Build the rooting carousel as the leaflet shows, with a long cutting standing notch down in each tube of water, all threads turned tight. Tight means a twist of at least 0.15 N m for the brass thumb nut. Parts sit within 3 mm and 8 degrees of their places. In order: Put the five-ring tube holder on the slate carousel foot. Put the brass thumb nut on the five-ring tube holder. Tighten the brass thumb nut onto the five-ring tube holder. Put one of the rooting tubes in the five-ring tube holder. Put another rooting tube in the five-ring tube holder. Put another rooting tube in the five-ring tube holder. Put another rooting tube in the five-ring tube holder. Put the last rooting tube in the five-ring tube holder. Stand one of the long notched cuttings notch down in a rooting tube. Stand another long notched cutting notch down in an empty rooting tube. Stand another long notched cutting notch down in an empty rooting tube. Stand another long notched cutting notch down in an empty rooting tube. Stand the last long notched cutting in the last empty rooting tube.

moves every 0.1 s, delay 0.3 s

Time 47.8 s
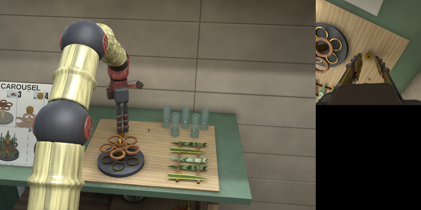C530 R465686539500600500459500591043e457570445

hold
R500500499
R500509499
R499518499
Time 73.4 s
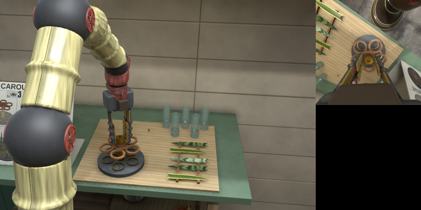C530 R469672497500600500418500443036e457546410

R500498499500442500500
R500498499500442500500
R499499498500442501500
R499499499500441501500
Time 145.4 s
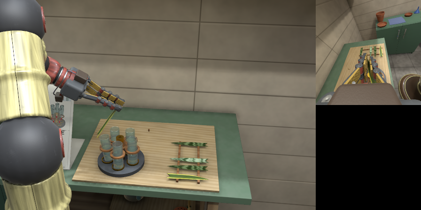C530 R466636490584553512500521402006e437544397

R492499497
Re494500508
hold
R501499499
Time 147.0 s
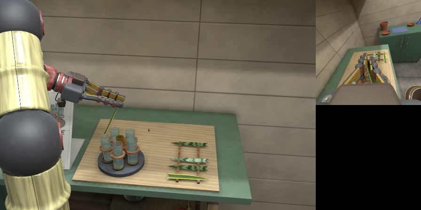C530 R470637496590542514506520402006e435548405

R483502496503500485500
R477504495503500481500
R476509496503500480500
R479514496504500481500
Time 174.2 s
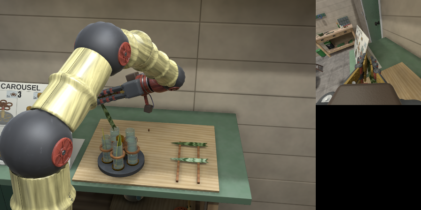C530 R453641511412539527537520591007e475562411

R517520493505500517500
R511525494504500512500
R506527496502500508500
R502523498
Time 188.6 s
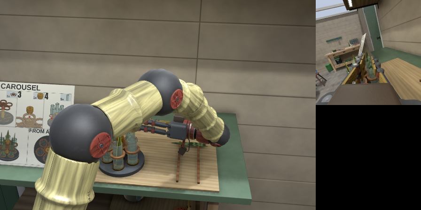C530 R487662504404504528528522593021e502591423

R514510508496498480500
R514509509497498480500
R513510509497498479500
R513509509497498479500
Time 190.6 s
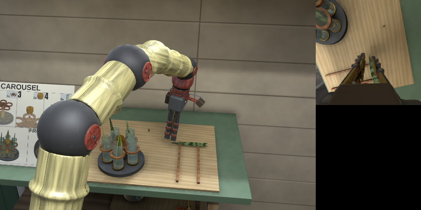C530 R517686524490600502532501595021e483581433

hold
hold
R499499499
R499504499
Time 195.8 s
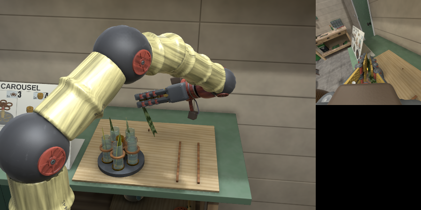C530 R490635495417542538549521585007e484560399

hold
R483502498
R466505498
R458505499500500499500
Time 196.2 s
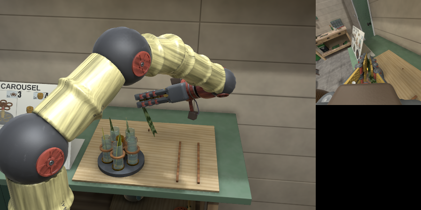C530 R490635495418542538549520585007e484561399

R462502500
R471501502
R479501502
R488502502
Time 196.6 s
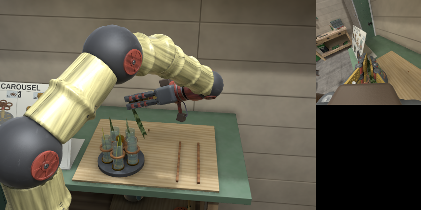C530 R479637496418542538549520585007e479559397

R493504500
R496507499
R499509498501500501500
R508506495503500507500
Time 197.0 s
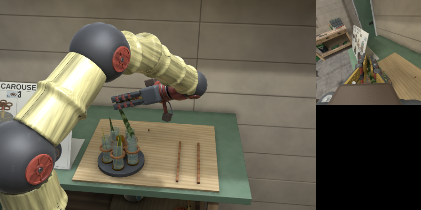C530 R470638497418543538549520585007e475558396

R517503492506500514500
R521504490508500518500
R521507490509500518500
R519513490508500518500
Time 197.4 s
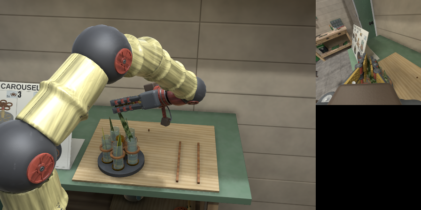C530 R470641497416539538549520585007e477560398

R516519491507500516500
R511526493505500512500
R506528495504501507500
R501524497502501503500
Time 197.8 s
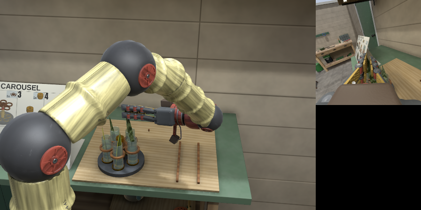C530 R479645493410514541543522588007e488570404

R499516498
R499507498500500500500
R499502498
hold
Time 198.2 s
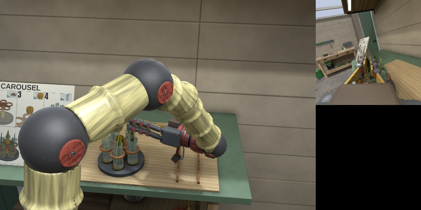C530 R482656492409500542541522589007e496581409

hold
R501503499
R501507499
R501507499
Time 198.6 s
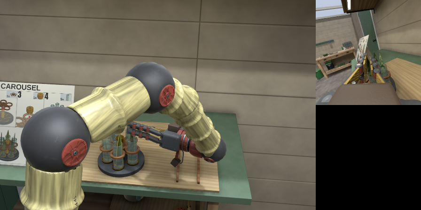C530 R482659491409500542541522589007e497582410

R500504499
hold
hold
R499498499500500500513
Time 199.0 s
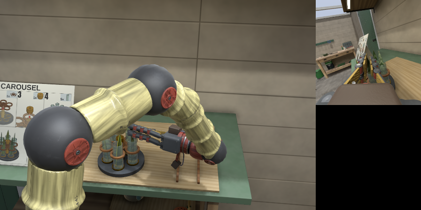C530 R483661491409500542541522589007e498584411

hold
hold
hold
hold
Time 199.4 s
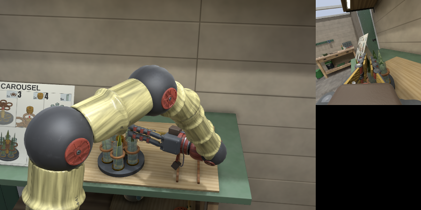C530 R483662491409500542541522589007e498584411

hold
hold
hold
R501499498
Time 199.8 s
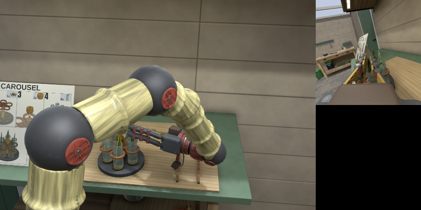C530 R483662492409500542541522589014e498584411

R506499496
R513498493
R520496489
R525494487500500500540
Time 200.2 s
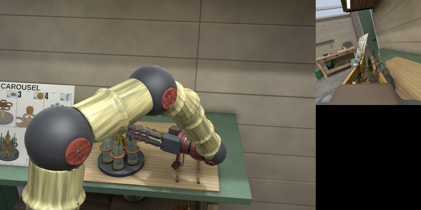C530 R483662492409500542541522589020e498585411

R529489486500500500540
R530484486500500500540
R528482487500500500540
R522484488500499500540
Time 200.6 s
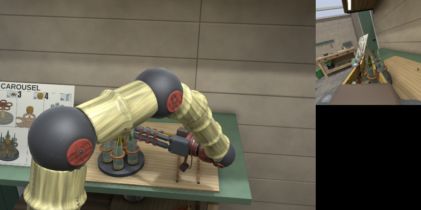C530 R490661488409500542541522589020e502585409

R512489492500499500540
R504495497501500500537
Re498505499
hold
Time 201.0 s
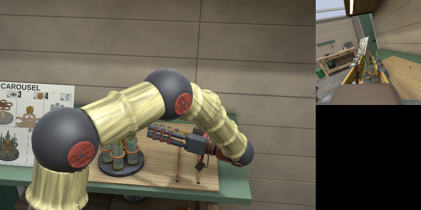C530 R502655483409500542541522588033e506584405

hold
hold
hold
hold
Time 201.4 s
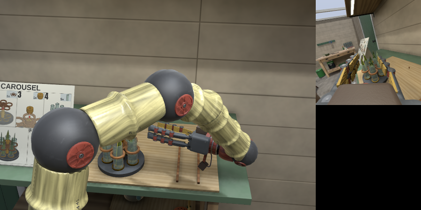C530 R503654482409500542541522589068e506584405

hold
hold
hold
hold
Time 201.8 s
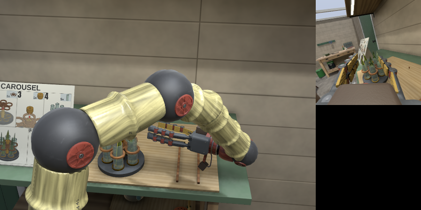C530 R503654482409500542541522589070e506584405

hold
hold
hold
hold
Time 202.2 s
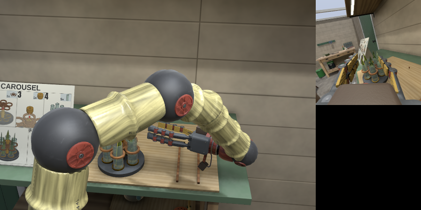C530 R503654482409500542541522589070e506584405

hold
hold
hold
hold
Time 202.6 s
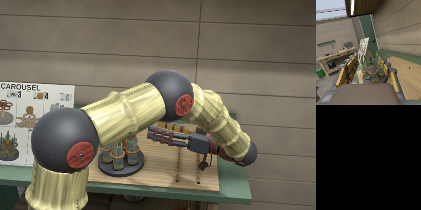C530 R503654482409500542541522589070e506584405

hold
hold
hold
hold
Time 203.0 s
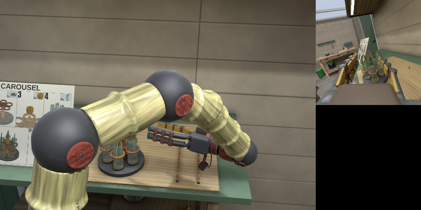C530 R503654482409500542541522589070e506584405

done
